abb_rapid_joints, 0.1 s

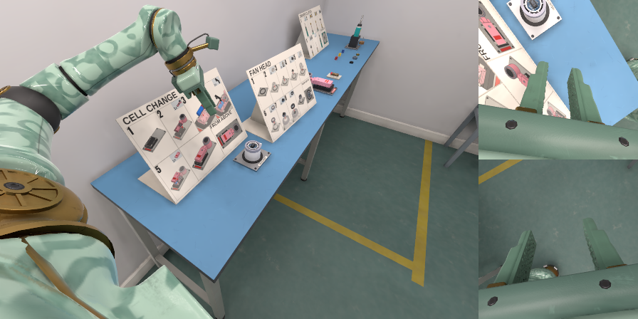R joints 134 93 -103 118 -129 107 -3, 424 -472 351, 45 -6 -89, -12 -99 0, 54. L joints 52 76 -28 96 -119 104 -59, 485 450 276, 32 -27 -91, -65 -76 0, 24. Torso joints 325. Base. Head 40 44. Camera 133 54 585, 55 46 -69, 64 -77 0
T_ROB_R: MoveAbsJ [134.2,93.1,-103.4,117.7,-129.2,107.3,-3.0], vmax, fine, tool0;
T_ROB_R: g_MoveTo 54.0;
T_ROB_L: MoveAbsJ [51.5,76.4,-27.8,96.4,-119.3,103.5,-58.7], vmax, fine, tool0;
T_ROB_L: g_MoveTo 23.7;
Set_torso [325.4];
Set_base [0.0,0.0,0.0];
Set_head [40.1,44.0];

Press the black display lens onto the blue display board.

T_ROB_R: MoveAbsJ [134.2,93.1,-103.4,117.8,-129.2,107.3,-2.9], vmax, fine, tool0;
T_ROB_L: MoveAbsJ [51.5,76.5,-27.8,96.4,-119.2,103.5,-58.7], vmax, fine, tool0;
Set_base [25.2,-30.7,5.6];
